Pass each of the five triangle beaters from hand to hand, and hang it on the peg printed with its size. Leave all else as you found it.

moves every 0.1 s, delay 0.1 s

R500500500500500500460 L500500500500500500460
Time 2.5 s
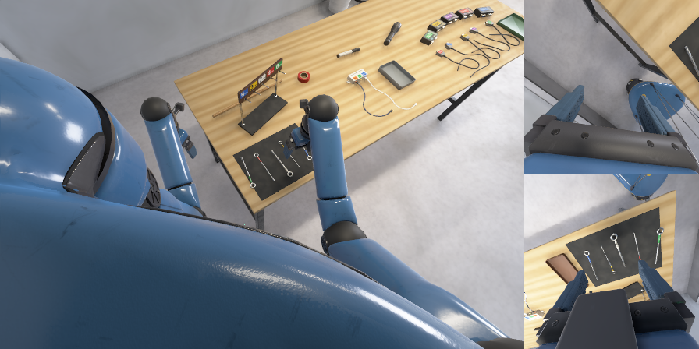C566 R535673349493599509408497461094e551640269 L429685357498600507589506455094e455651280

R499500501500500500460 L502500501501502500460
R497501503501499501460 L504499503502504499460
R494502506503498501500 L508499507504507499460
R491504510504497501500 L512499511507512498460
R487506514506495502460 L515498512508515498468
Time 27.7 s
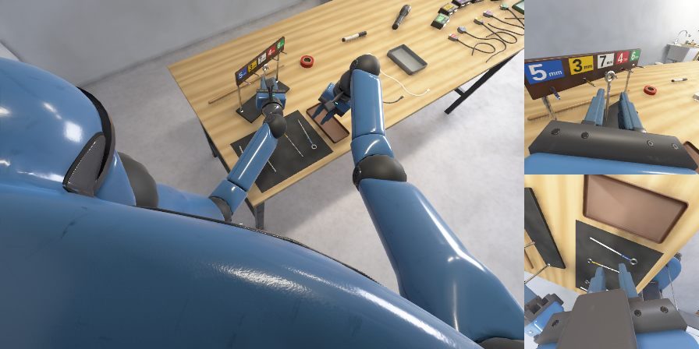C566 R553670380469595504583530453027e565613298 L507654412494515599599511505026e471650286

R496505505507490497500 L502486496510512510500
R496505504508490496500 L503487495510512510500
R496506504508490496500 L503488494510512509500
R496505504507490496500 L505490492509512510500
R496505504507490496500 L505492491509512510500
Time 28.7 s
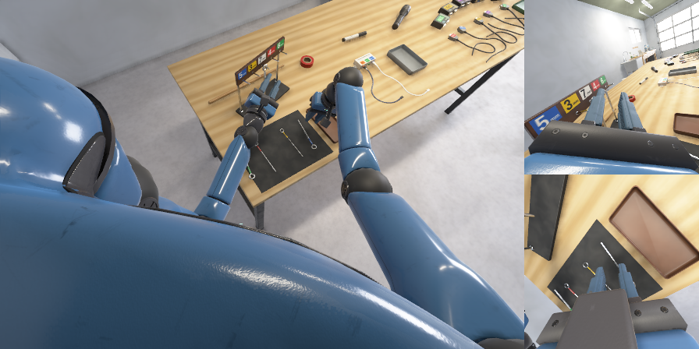C566 R548676384477595520597524497027e560619293 L513645402539488591581552472026e462652274

R496503504507490495500 L507502480507513511500
R496503503507490495500 L507504478507513511500
R496503503506490495500 L506506475506513511500
R496502504506490495500 L506508473506513511500
R495503503506490495500 L506510472506513510500
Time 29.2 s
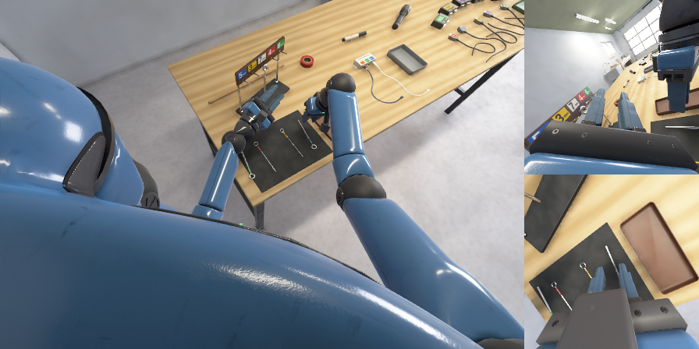C566 R546678387481594527597514519027e558622291 L516647390563488577560571463026e460652268

R496503502506490495500 L506510471506514510500
R497502503506490495500 L505512469505514511500
R497501503505492496500 L503512470504513510500
R497501502504494497500 L503511472504512508500
R498501500503496498500 L502508478503509506500
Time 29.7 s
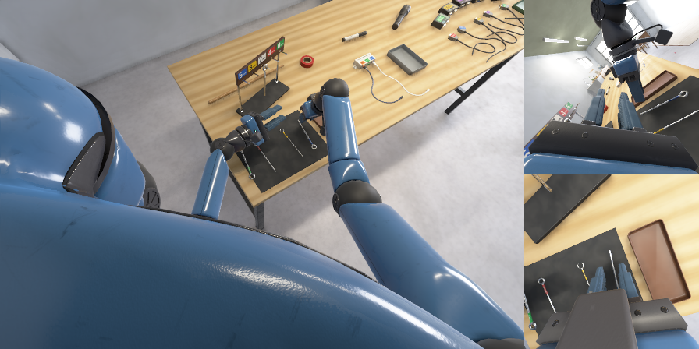C566 R544679388484593534593503536027e556625288 L519654374581496558534584458026e459652261

R499500500502497498500 L501505486501505504500
R499500500 L501503493501503502500
L501501497
L500500499500501500500
hold
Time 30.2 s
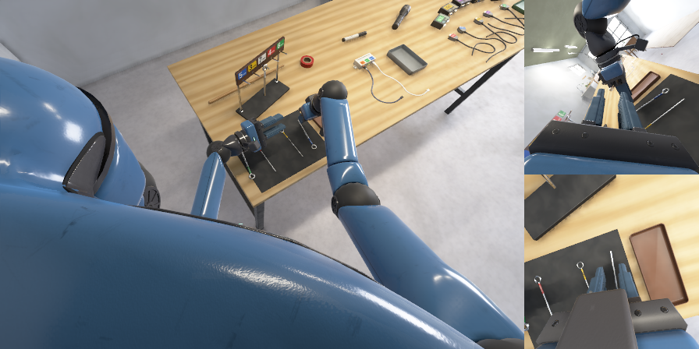C566 R543680388485592536592500540027e555626287 L520656368586498552527587458026e459652259

R500499500
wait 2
R500506500
R500513500
R501518500
R501520500
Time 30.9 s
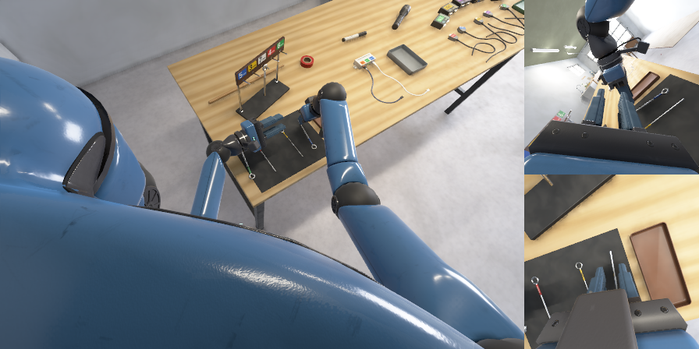C566 R543682388485592536592500540027e555626287 L520656368586499551527587458026e459652259

R500520500
R500518500
R500514499
R500509499
hold
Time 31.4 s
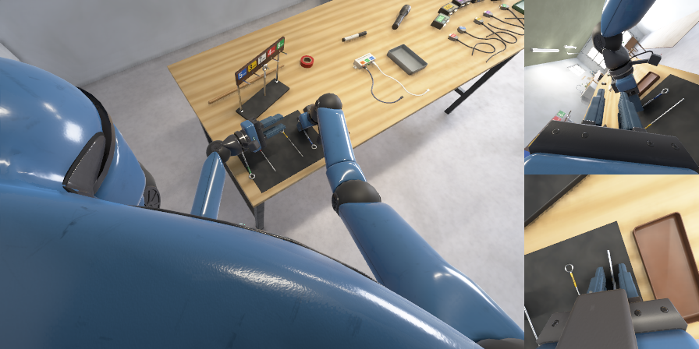C566 R543693388485592536592500540027e556625289 L520656368586499551527587458026e459652259

hold
hold
R500501500500500500474
hold
hold
hold
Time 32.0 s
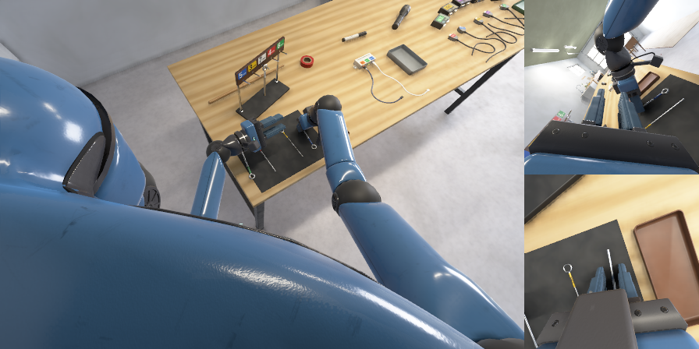C566 R543693388484592536592500540018e556624289 L520656368586499551527587458026e459652259

hold
hold
R500497500
R500489500
R499478500499501502500
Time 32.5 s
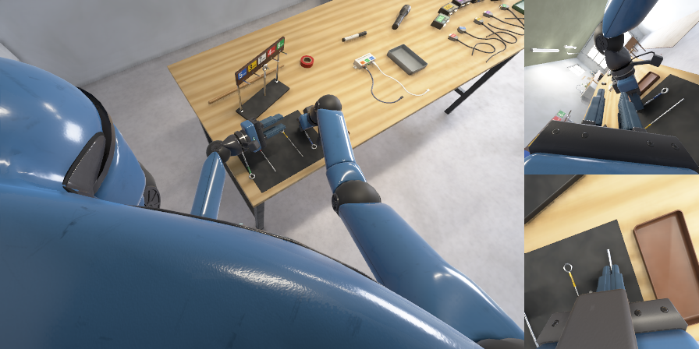C566 R543692388485592536592500540003e556625288 L520656368586499551527587458026e459652259

R496470498497503505500
R493470497495506508500
R490478497493508511500
R489486498491509513500
R489490498490509513500
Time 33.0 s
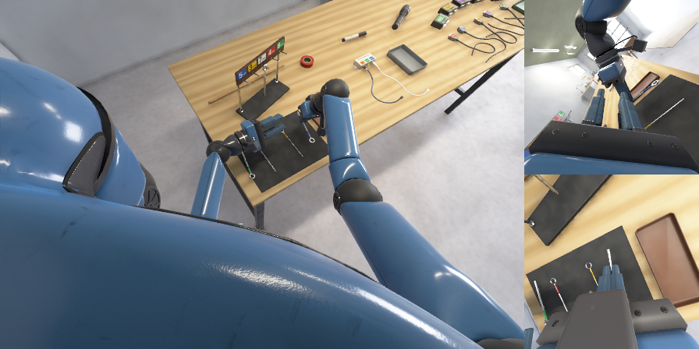C566 R540679387475592530594516530003e556624289 L520656368586499551527587458026e459652259

R489491498490509513500
R488491498490509513500
R488491497490509513500
R489490497490509512500
R490489497490509512500
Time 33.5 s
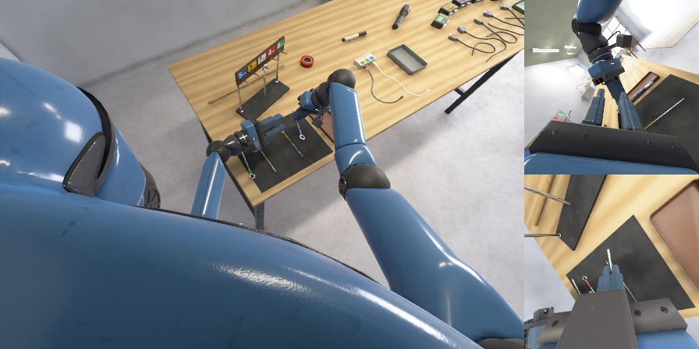C566 R533674386457588518590542507003e558617295 L520656368586499551527587458026e459652259

R490488497489508512500
R491487498489508512500
R491485498489508512500
R491484497489508511500
R492484497490507510500
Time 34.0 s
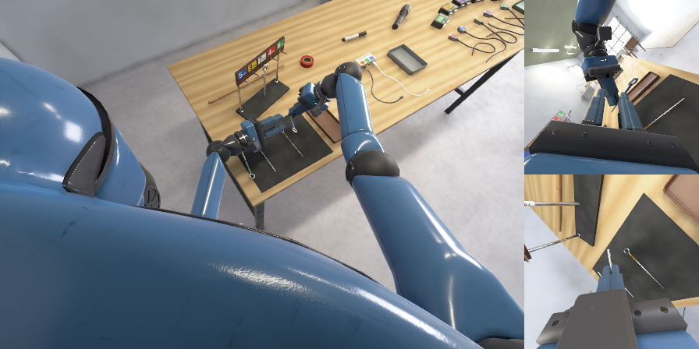C566 R528667384440580509578560482003e560611300 L520656368586499551527587458026e459652259

R495487497492505508500
R497490499495503505500
R498494500497501503500
R499498499
hold
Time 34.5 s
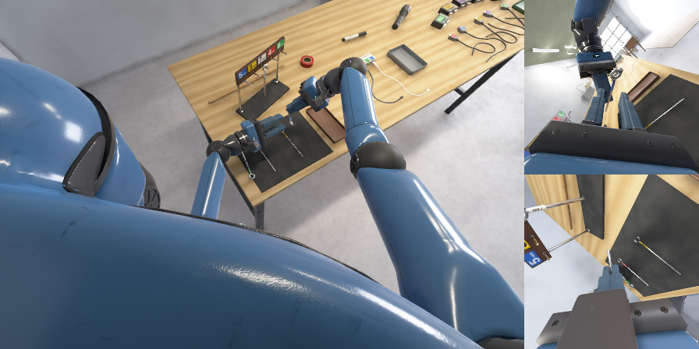C566 R526662384432574504569566470003e562606302 L520656368586499551527587458026e459652259

hold
R500499500 L506500503
L512499506
L516499509
L517500510500500501500
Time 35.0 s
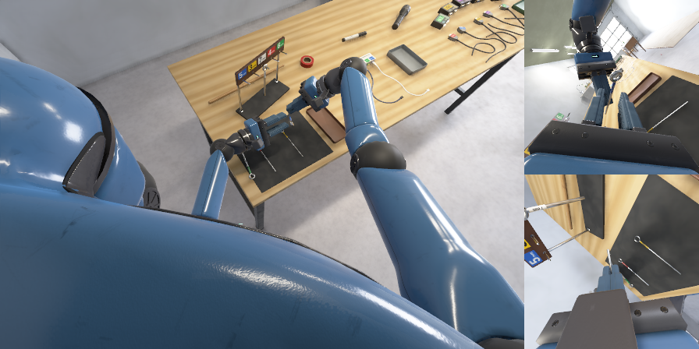C566 R526662384432574504569565470003e562606302 L523656370586499551527587458026e459652261

L514499508
L509500504
hold
L500499500
hold
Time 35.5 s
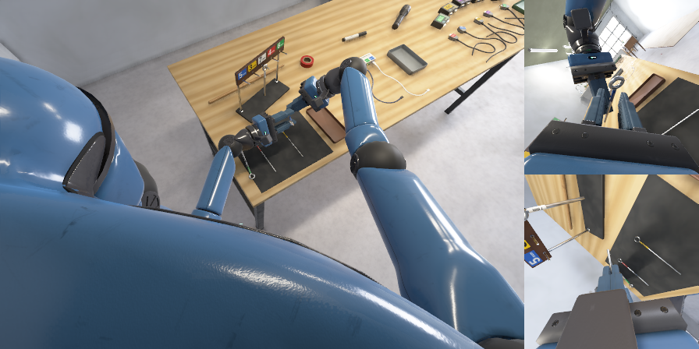C566 R526662384432574504569565470003e562606302 L528656373586499551526587458026e459652265

hold
L500500500500500500473
hold
hold
hold
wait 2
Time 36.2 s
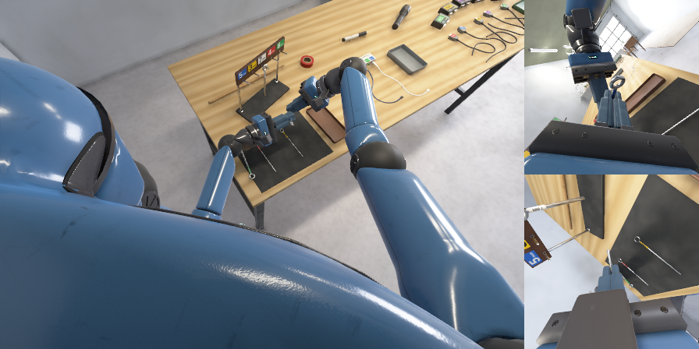C566 R526662384432574504570565470003e562606302 L528656373586499551526587458003e459652265

hold
hold
R500500500500500500523
hold
hold
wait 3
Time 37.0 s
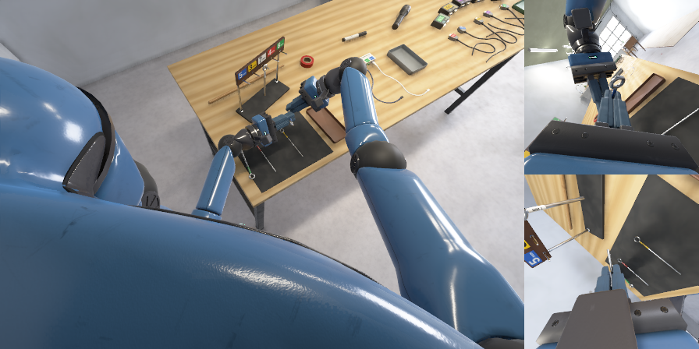C566 R526662384432574504570565470015e562606302 L528656373586499551526587458003e459652265

hold
hold
R502497499
R506493499
R513491498502500498500 L500497503500498499500
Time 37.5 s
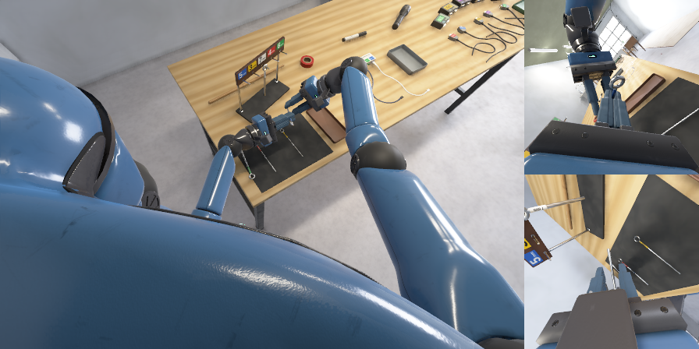C566 R527661384433574504570565470026e562606302 L528656373586499551526587458003e459652265

R521491498504499496500 L499493508500496497500
R525497497507497494500 L498488514499493495500
R523506497509496491500 L498483521498490492500
R517514496510495489500 L497480525498487490500
R511517496511494489500 L497480526497486489500
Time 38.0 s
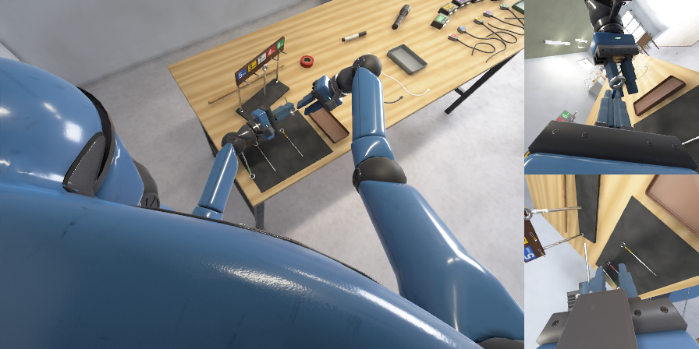C566 R538660383441580511578560481026e565614297 L527650381578492562539583460003e460652267

R507517495511493490500 L496481525496486489500
R504517494510492490500 L496483523496486489500
R501516493509491490500 L496484521496487489500
R499515492509490490500 L496487519494487489500
R497513491508490490500 L495490517494487488500
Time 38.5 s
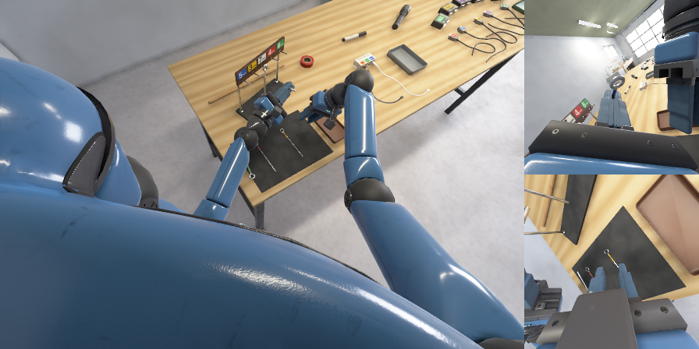C566 R541670379455587519589545505026e562624289 L525641394557484580565569468003e462652272

R495512490508489490500 L494491515494488489500
R494511490508489490500 L493495513493488489500
R493510489507489491500 L493496511492488489500
R492509488506488491500 L493498509492488489500
R493508488506488491500 L492501508492488490500
